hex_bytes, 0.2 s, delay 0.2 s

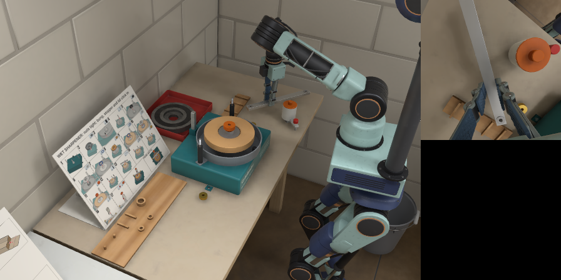R 249 1185 1668, 0 100 1, 41 1 -91, 23. Base. Camera 2032, 0 64 76, 100 -1 0

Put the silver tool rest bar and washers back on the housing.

76F8466668107F479EFFF800800800
